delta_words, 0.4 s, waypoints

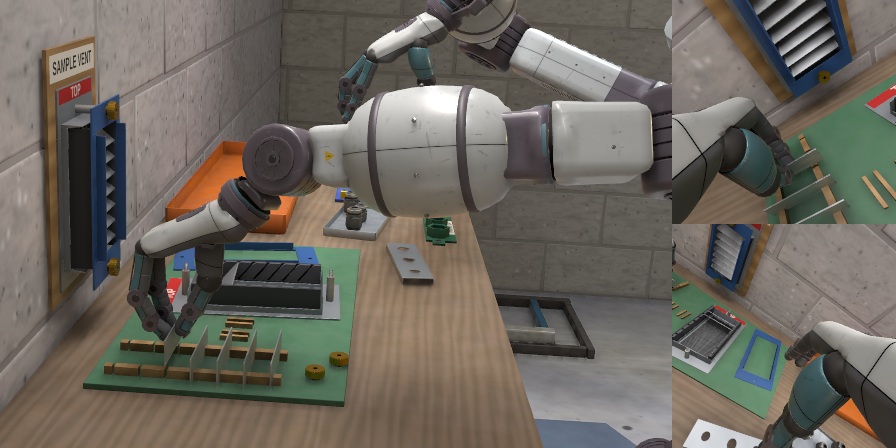R 104 253 1609, 0 100 0, -100 0 3, 119, tips 21 -14 152, 30 130 154, 6 130 155. L -175 447 1145, -7 100 1, 100 7 -6, 0, tips 21 -48 152, 30 -66 154, 6 -67 155. Base. Camera 512, 1 26 96, 100 -5 0

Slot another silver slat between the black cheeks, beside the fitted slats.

R right 0 L right 26 up 39 away 60 tipnear 1 ccw 1 tipleft 9 open 1t501490497i500507497m500503498
